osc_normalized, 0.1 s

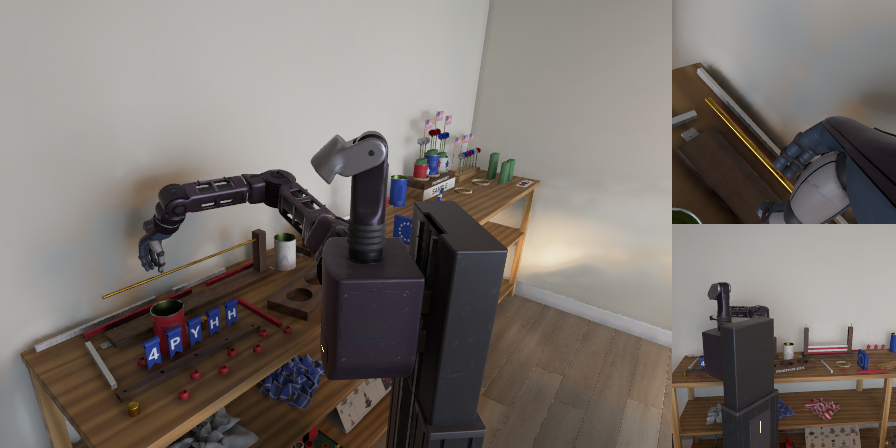R 530 -344 182, -7 15 -99, 82 -56 -14, 30, tips 13 18 104, 18 60 106, 4 61 105, -10 61 102, -23 63 92. Base. Camera 177 669 701, -10 -92 -37, -99 10 3

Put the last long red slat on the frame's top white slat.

[0.111, -0.068, -0.040, 0.024, 0.024, -0.045, 0.25, 0.000, 0.000, 0.000, 0.000, 0.000, 0.000, 0.000, 0.000, 0.000, 0.000, 0.000, 0.000, 0.000, 0.000, 0.000, 0.000, 0.000, 0.000]
